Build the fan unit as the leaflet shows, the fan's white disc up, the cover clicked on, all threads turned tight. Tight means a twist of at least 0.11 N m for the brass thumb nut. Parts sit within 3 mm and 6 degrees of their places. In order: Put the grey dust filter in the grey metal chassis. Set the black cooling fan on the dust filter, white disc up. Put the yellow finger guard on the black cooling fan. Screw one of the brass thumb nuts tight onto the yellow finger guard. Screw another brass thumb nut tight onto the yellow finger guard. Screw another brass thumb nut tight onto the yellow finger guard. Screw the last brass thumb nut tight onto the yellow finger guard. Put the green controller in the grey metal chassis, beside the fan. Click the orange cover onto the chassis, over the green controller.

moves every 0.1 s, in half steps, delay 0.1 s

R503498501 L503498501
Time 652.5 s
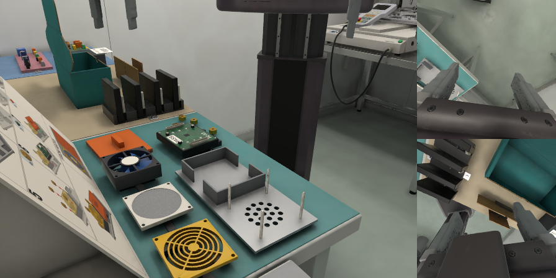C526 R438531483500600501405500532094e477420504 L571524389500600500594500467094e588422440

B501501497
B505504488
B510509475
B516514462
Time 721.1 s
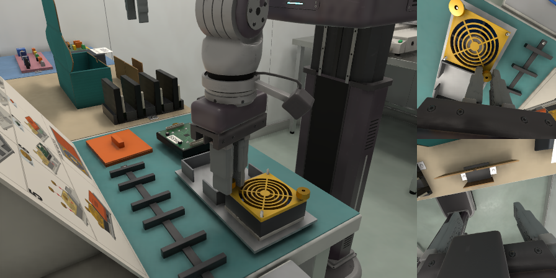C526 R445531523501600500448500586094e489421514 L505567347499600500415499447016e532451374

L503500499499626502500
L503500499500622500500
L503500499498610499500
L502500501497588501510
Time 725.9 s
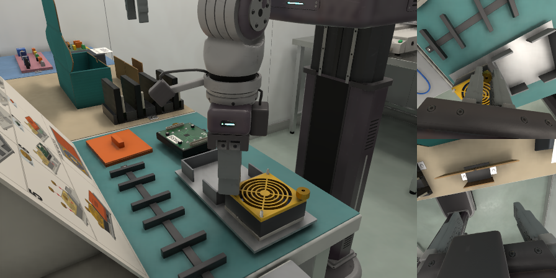C526 R445531522501600500448500586094e489421514 L505567347498600500536501593017e532451373

L502498501498626499500
L501498503497626501500
L501498503499624502500
L501498503500624500500
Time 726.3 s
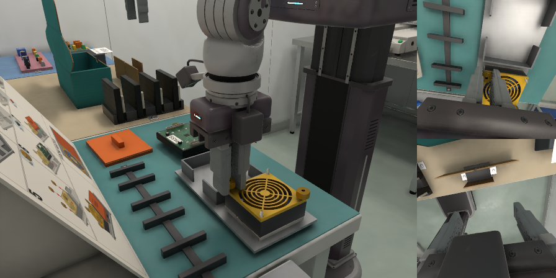C526 R445531522501600500448500586094e489421514 L505567347499600500596502530017e532451373

L503498503500624500500
L503498503500624500500
L503498503498624499500
L503498503497626501500
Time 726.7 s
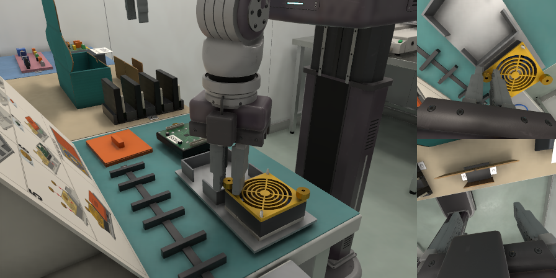C526 R445531522501600500448500586094e489421514 L504567347499600500583501444017e532451373

L504498502500626500500
L504498502500626500500
L504498502498624499500
L504496502498624499500
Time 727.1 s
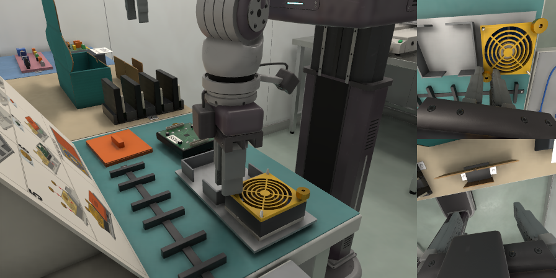C526 R445531523501600500448500586094e489421514 L504567347499600500508500400017e532451373

L504496502498624499500
L504496502498626499500
L504496500498626499500
L504496500497624501500
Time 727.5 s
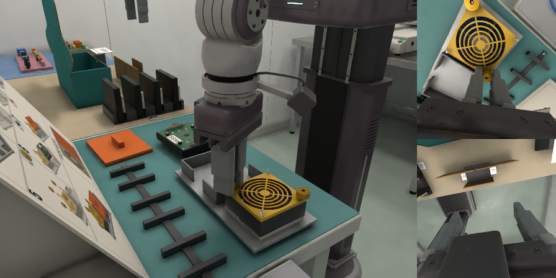C526 R445531523501600500448500586094e489421514 L504567347499600500427499432017e532451374

L504496500497624501500
L503498499497626501500
L503498499498622499500
L503496499498606499500
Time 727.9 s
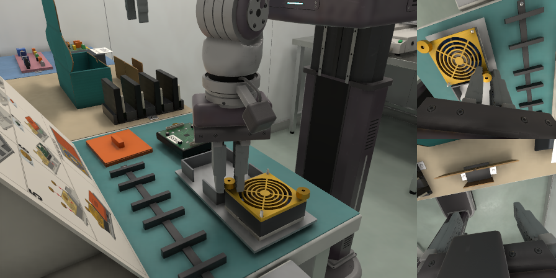C526 R445531523501600500448500586094e489421514 L505567347499600500401499514017e532451374

L503496499500582500510
L503496499500548500509
hold
hold
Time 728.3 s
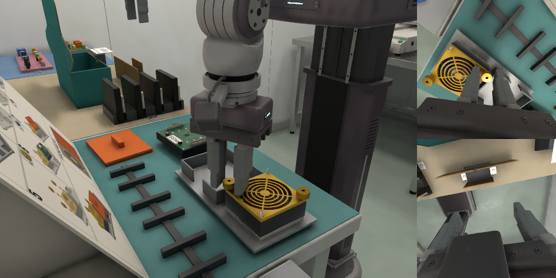C526 R445531523501600500448500586094e489421514 L505567347499600500414499551026e532451374

hold
hold
L502500501500450500500
L502498501500400500500
L502498501500378500500
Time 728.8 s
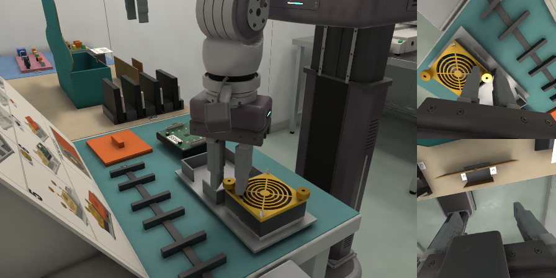C526 R445531523501600500448500586094e489421514 L505567347499600500402499519026e532451374

L502498501500376500500
L502500501500374500500
L502498501502374501500
L502498501502376501500
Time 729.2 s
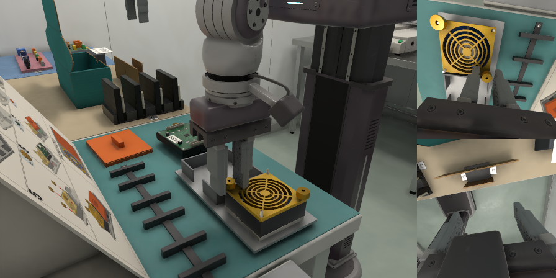C526 R445531523501600500448500586094e489421514 L505567347499600500424499435026e532451374

L502498501500376500500
L502498501500376500500
L502498501502376501500
L502498501502374501500
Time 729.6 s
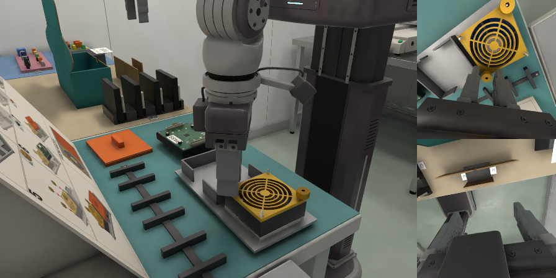C526 R445531523501600500448500586094e489421514 L505567347499600500503500400026e532451374

L502500501502374501500
L502498501502376501500
L502498501503376499500
L502498501503376499500
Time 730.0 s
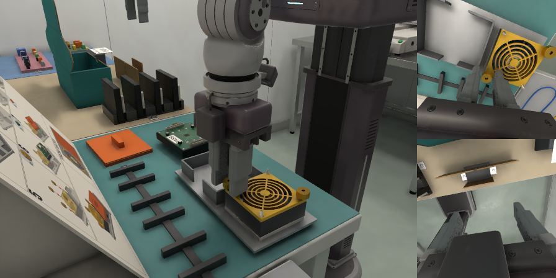C526 R445531523501600500448500586094e489421514 L505567347499600500580501440026e532451373

L502500501500376500500
L503498499500374500500
L502498501500374500500
L502498501502376501500
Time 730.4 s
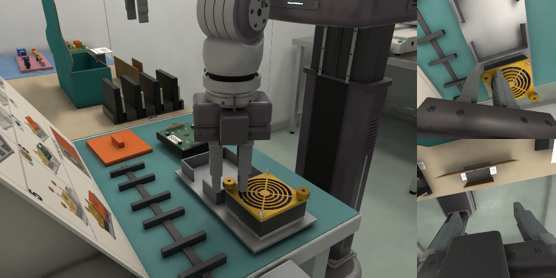C526 R445531523501600500448500586094e489421514 L505567347499600500597501525026e532451373

L502498501502376501500
L503498499500376500500
L502498501500374500500
L502498501500374500500
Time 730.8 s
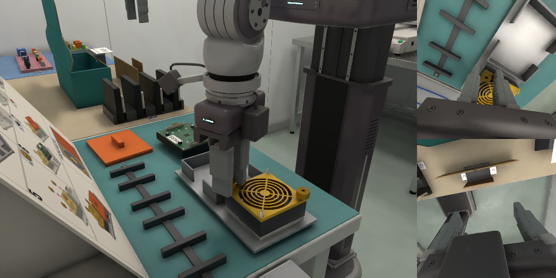C526 R445531523501600500448500586094e489421514 L505567347499600500541501591026e532451373

L502498501502378501500
L502500501502396501500
L502500501500418500485
L502498501500454500500
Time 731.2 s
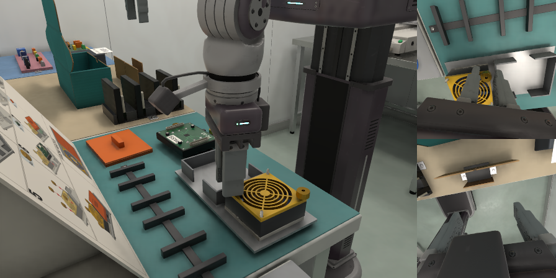C526 R445531523501600500448500586094e489421514 L505567347499600500467500594017e532451373

L502498501500482500500
hold
L502498501500500500493
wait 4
L502498501500550500500
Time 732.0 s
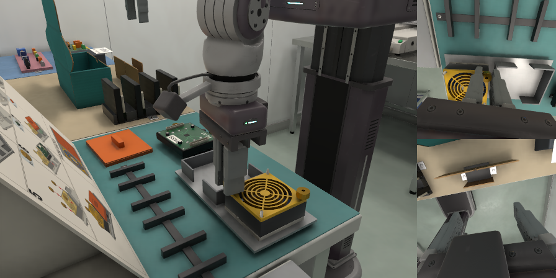C526 R445531523501600500448500586094e489421514 L505567347499600500460500592016e532451373

L502498501498600499500
L502498501497624501500
L502498501499624502500
L502498501500624500500
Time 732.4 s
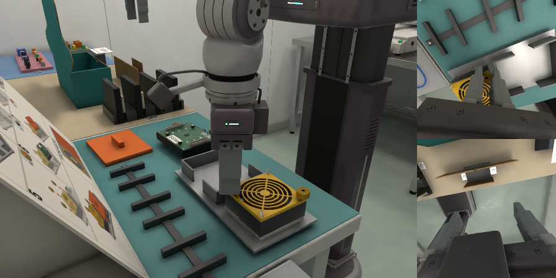C526 R445531523501600500448500586094e489421514 L505567347498600499526501597016e532451373

L502498501498624499500
L502498501498626499500
L502498501500626500500
L502498501500626500500
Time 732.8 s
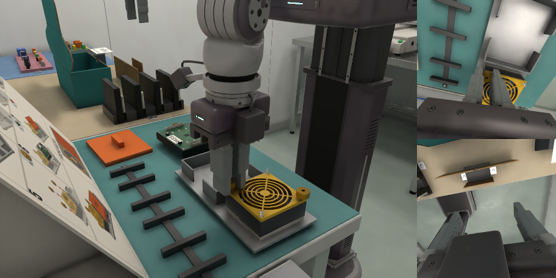C526 R445531523501600500448500586094e489421514 L505567347499600500592501540016e532451373

L502498501500624500500
L504498502497624501500
L504498502497624501500
L504498502500626500500
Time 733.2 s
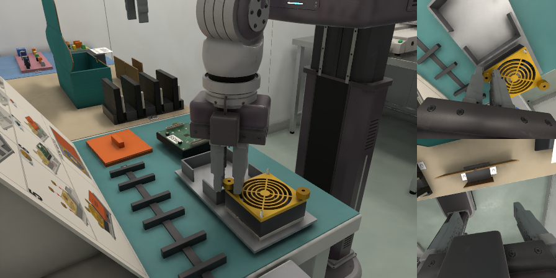C526 R445531523501600500448500586094e489421514 L505567347498600500589501454016e532451373

L504498502500626500500
L504498502498624499500
L504498502498624499500
L504498502498624499500
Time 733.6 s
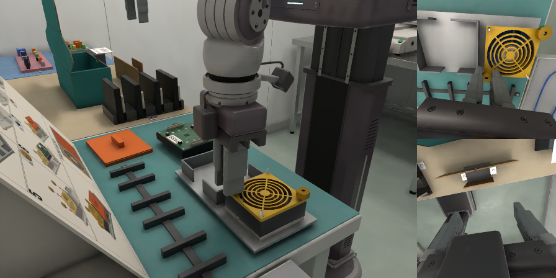C526 R445531523501600500448500586094e489421514 L505567347499600500519500402016e532451373

L504496502498626499500
L504496502498626499500
L504498502498626499500
L504498502498624499500
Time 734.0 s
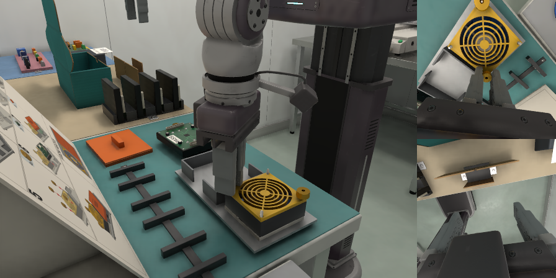C526 R445531523501600500448500586094e489421514 L505567347499600500435500424016e532451374

L504496502497624501500
L502496501499624502500
L502498501500622500500
L502498501500606500500
